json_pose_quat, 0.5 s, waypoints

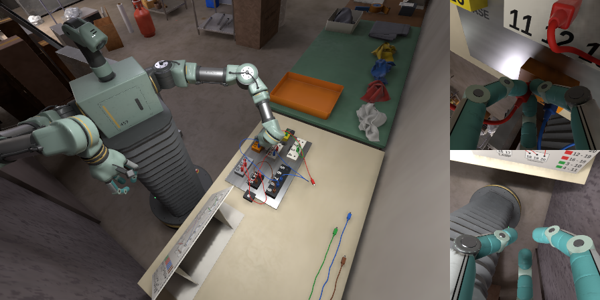R 436 -120 400, 0 0 -100, 0 -100 0, 23, tips 0 -19 146, 17 9 147, -17 10 147. L 391 513 65, -50 23 -84, 76 -34 -55, 9, tips 0 15 147, 10 0 142, -13 0 144. Base. Camera 893 13 947, -53 27 -80, 57 81 -10
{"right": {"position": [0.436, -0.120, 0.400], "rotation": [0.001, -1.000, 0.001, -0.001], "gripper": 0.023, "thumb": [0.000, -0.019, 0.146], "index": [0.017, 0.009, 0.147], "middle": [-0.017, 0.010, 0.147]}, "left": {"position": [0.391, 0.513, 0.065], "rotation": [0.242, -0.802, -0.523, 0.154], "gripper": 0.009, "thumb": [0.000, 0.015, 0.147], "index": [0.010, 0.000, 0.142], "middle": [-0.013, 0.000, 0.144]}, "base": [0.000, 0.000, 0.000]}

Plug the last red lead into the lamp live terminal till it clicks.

{"right": {"position": [0.437, -0.120, 0.400]}, "left": {"position": [0.388, 0.514, 0.057], "rotation": [0.242, -0.803, -0.523, 0.155], "gripper": 0.000, "index": [-0.005, 0.002, 0.134], "middle": [0.004, 0.001, 0.135]}}
